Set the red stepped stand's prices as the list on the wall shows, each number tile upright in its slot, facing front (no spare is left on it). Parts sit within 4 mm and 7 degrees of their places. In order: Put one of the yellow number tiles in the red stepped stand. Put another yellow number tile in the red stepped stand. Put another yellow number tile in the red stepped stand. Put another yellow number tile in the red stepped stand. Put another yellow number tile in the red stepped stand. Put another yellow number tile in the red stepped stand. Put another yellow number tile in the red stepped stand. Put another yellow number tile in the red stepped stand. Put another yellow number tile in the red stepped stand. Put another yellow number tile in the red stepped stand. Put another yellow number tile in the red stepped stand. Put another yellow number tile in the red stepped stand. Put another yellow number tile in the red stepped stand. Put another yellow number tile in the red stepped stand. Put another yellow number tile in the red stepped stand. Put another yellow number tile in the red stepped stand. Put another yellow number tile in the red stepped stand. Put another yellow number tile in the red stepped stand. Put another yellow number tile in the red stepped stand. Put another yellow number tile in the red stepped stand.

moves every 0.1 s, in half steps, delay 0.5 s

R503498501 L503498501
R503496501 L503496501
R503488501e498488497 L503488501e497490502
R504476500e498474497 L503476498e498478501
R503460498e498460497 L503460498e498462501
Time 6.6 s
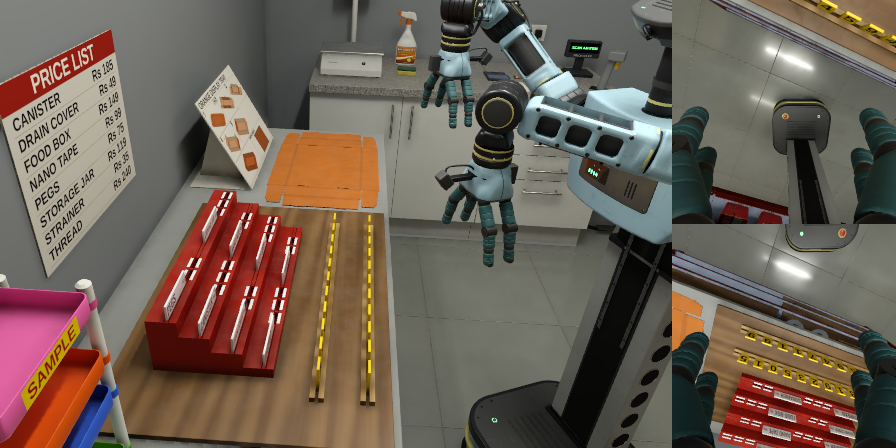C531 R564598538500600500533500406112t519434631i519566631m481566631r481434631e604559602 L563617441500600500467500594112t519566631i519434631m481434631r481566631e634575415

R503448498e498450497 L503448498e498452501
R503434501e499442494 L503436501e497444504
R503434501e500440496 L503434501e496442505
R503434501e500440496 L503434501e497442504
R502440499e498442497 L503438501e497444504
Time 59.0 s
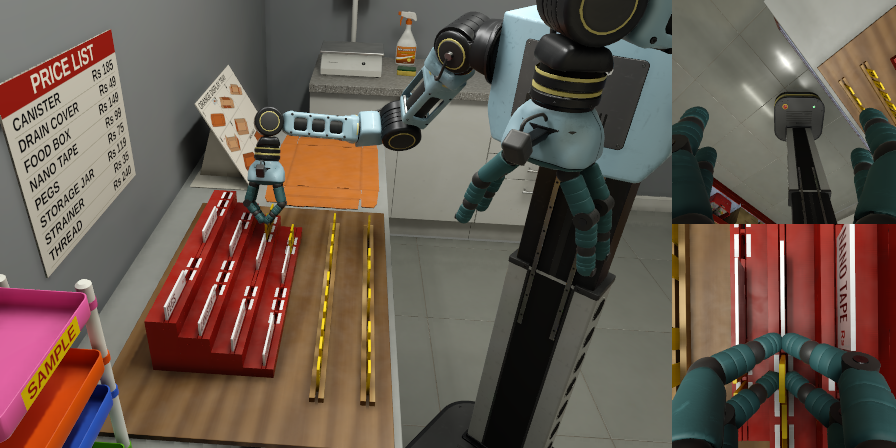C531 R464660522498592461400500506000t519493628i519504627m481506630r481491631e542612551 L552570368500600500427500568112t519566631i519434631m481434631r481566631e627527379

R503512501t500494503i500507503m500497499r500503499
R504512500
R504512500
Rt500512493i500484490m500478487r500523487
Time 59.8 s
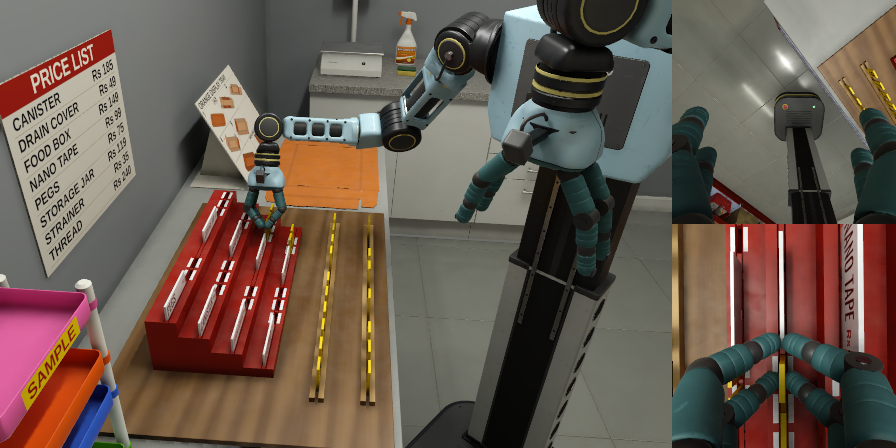C531 R464664522498592461400500506004t519489630i519509629m481507631r481490631e542612550 L552570368500600500427500568112t519566631i519434631m481434631r481566631e627527379

Rt500510495i500485491m500475485r500525485
Rt500504498i500494496m500483491r500517491
Rt500497502i500503502m500492497r500508497
Rt500494503i500508503m500497499r500503499
Ri500507503
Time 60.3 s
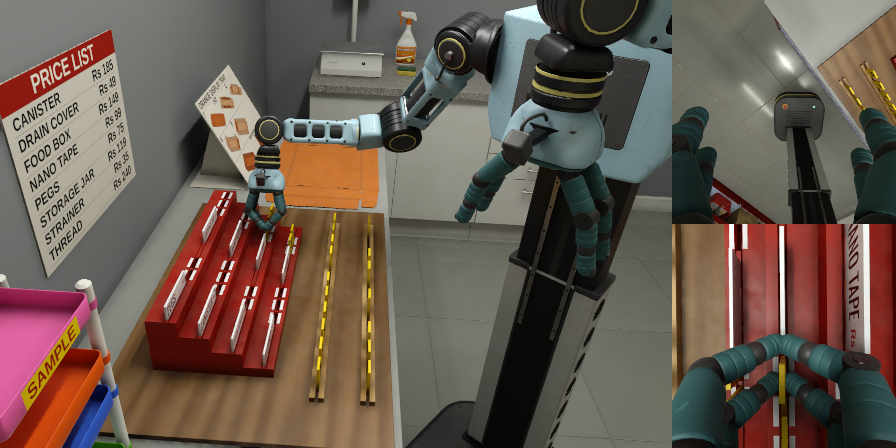C531 R464665522498592461400500506000t519494627i519503625m481506630r481491630e542612550 L552570368500600500427500568112t519566631i519434631m481434631r481566631e627527379

Rt500499501i500502502m500494498r500506498
Rt500515492i500480489m500476485r500525486
Rt500527483i500464473m500462470r500538471
Rt500526482i500463468m500459463r500542464
R502500499t500520486i500471476m500464470r500537471
Rt500505497i500490494m500483489r500519489
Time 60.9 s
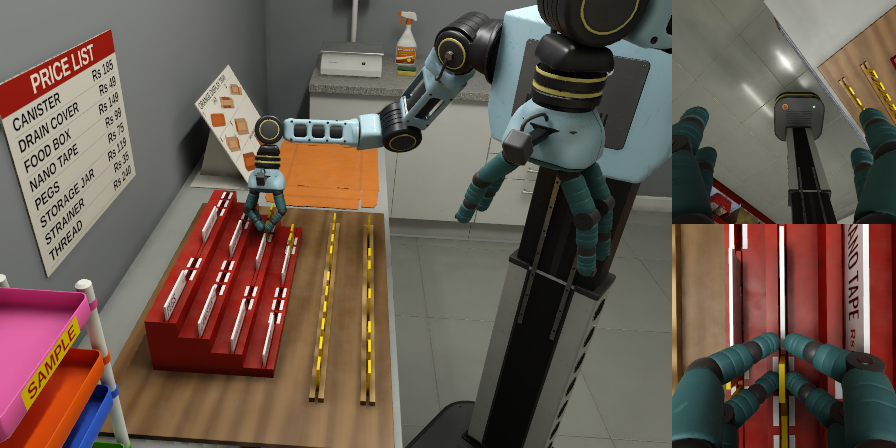C531 R464665522498592461400500506004t519489630i519509628m481507631r481490631e542612550 L552570368500600500427500568112t519566631i519434631m481434631r481566631e627527379

Rt500489503i500512503m500505499r500498499
R503498501t500484504i500518505m500511501r500493501
R503480501m500511501r500491501
R503456501t500493502i500511503m500510501
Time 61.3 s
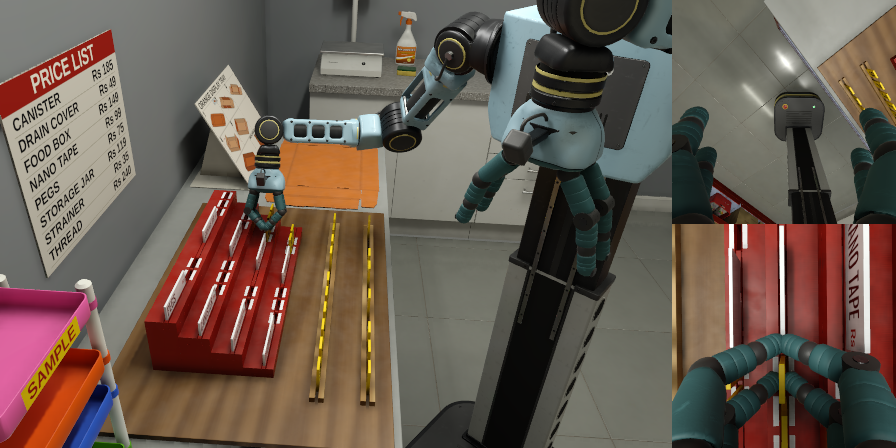C531 R464665522498592461400500506000t519494627i519503626m481505630r481491630e542612550 L552570368500600500427500568112t519566631i519434631m481434631r481566631e627527379

R505422497t500499501i500503501m500504501r500497501
R512394493t500502500m500500501
R534398474i500499500r500501500
R563426449t500502500i500498500
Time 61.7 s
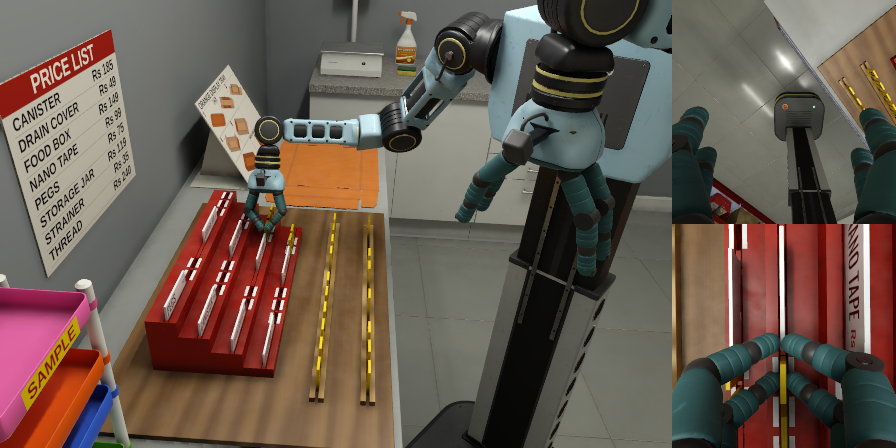C531 R464665522498592461400500506007t519486629i519510628m481510630r481489630e542612550 L552570368500600500427500568112t519566631i519434631m481434631r481566631e627527379

R588466428t500502500m500499500
R602498416
R609518412i500499500
R610528409t500501500i500499500
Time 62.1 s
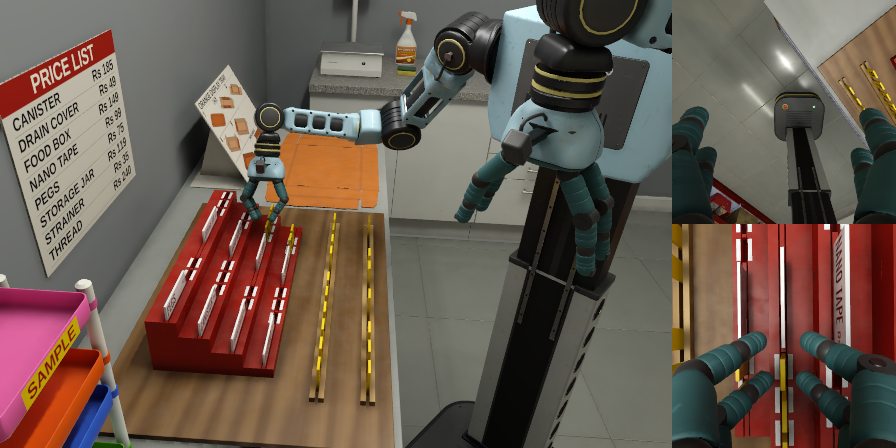C531 R464655522497592461400500506024t519480631i519520631m481518631r481483631e542611552 L552570368500600500427500568112t519566631i519434631m481434631r481566631e627527379

R610530409
R610532409t500501500
R610530409t500501500i500499500
R610532409
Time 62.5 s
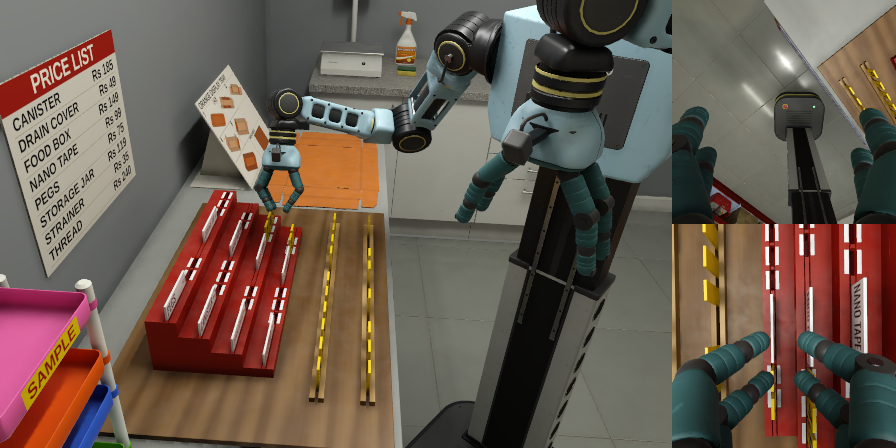C531 R476647512497592461400499506020t519482631i519518631m481516632r481484631e550614552 L552570368500600500427500568112t519566631i519434631m481434631r481566631e627527379

R608530410
R608532410
R604538415
R597546419
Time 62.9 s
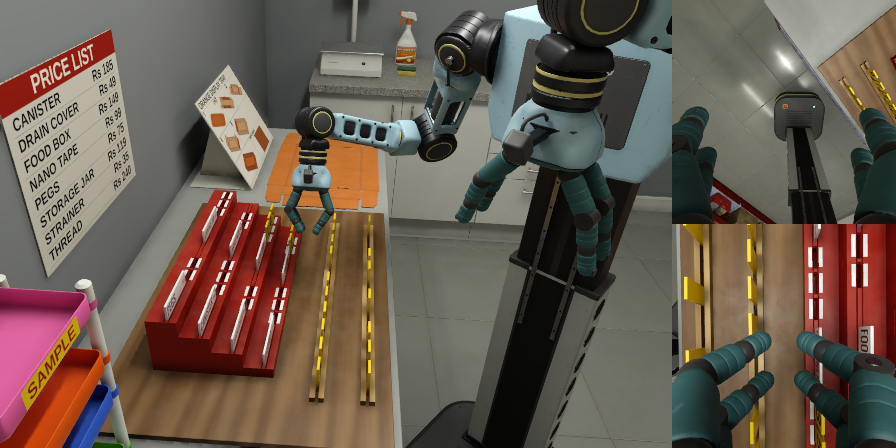C531 R493652498497592461400499506018t519483631i519517631m481516632r481484631e563617549 L552570368500600500427500568112t519566631i519434631m481434631r481566631e627527379

R574554439
R546558463
R522546486
hold
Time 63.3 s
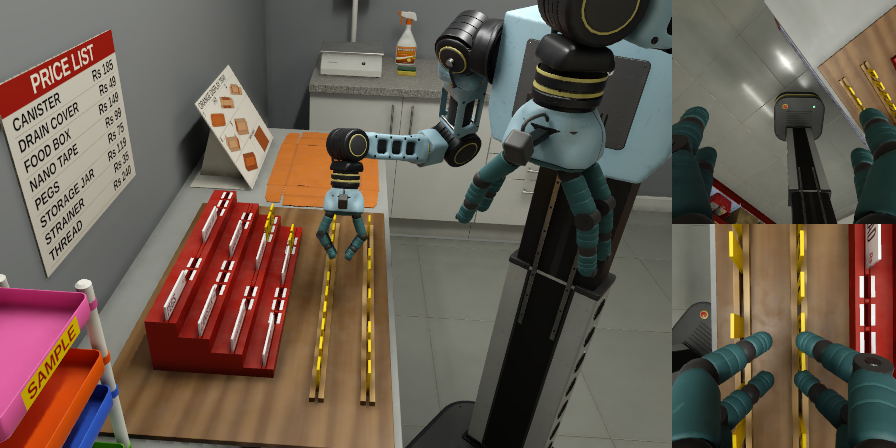C531 R510658483497592461400499506017t519484631i519517631m481516632r481484631e576618545 L552570368500600500427500568112t519566631i519434631m481434631r481566631e627527379

R503510501500500500500
hold
hold
R501500502
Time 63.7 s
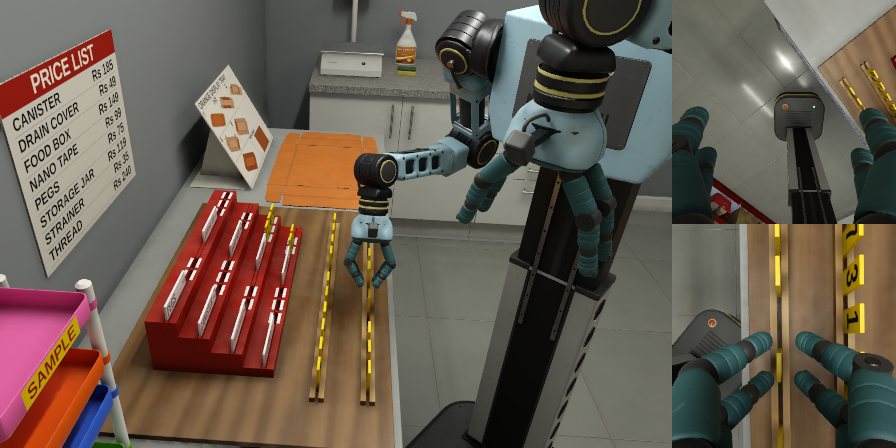C531 R523666472498592461400500506017t519484631i519517631m481516632r481484631e583618542 L553570368500600500427500568112t519566631i519434631m481434631r481566631e627527379

R501506502t500505500i500496501m500494500r500505500
R501522502
R501534502t500505500m500494499r500505500
R501530502t500505500i500495500m500494500r500505500
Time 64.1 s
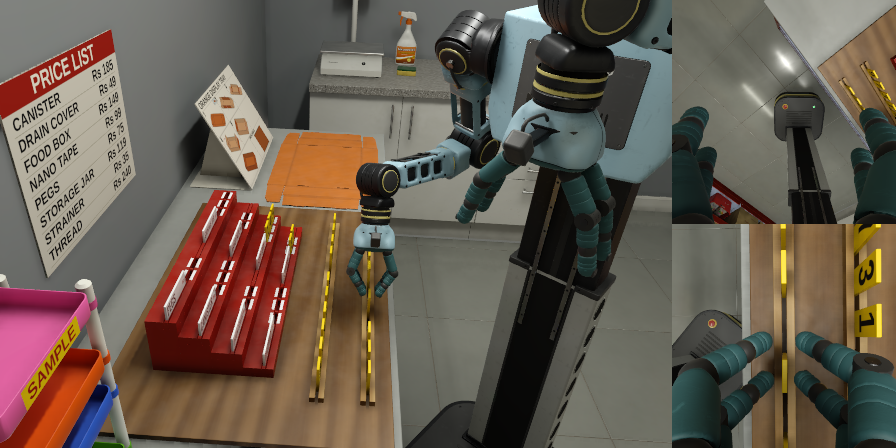C531 R524669471498592461400500505017t519484631i519517631m481516632r481484631e584618542 L553570368500600500427500568112t519566631i519434631m481434631r481566631e627527379

Rt500505500i500494500m500494500r500505500
Rt500505500i500494500m500495500r500505500
Rt500505500i500494500m500500499r500500499
Rt500501499i500497498m500495498r500504498
Rt500509494i500484491m500481490r500518491
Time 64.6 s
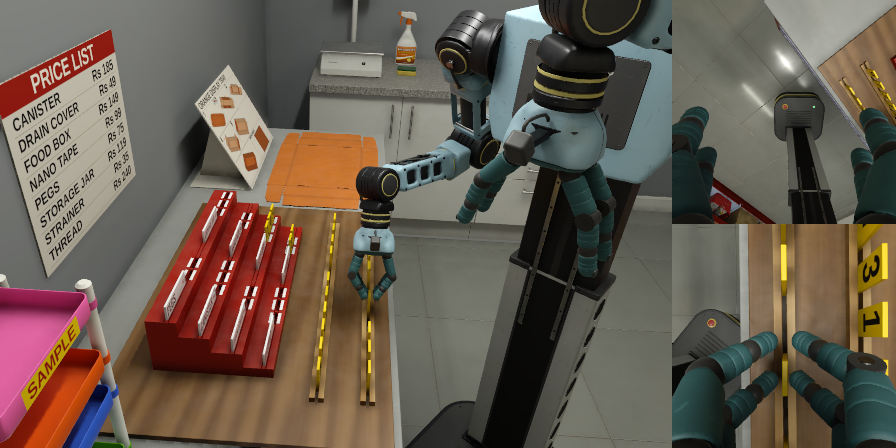C531 R524672471498592461400500505009t519488631i519513631m481511631r481488631e584618541 L553570368500600500427500568112t519566631i519434631m481434631r481566631e627527379

Rt500510494
Rt500503498i500495497m500491496r500508497
Rt500501500i500498499m500494498r500505498
R501492502t500499500i500498499
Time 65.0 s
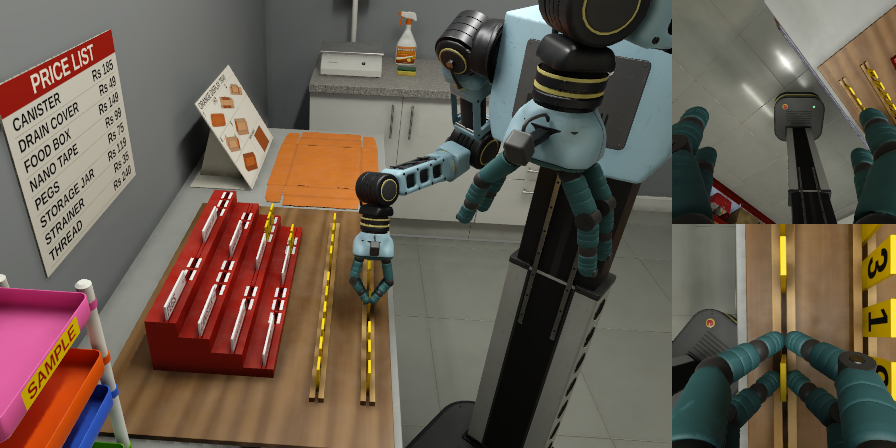C531 R524674471498592461400500505000t519494631i519508632m481509632r481490632e584618541 L553570368500600500427500568112t519566631i519434631m481434631r481566631e627527379

R501472502i500498499
R493450508t500501500
R472434527
R445432549
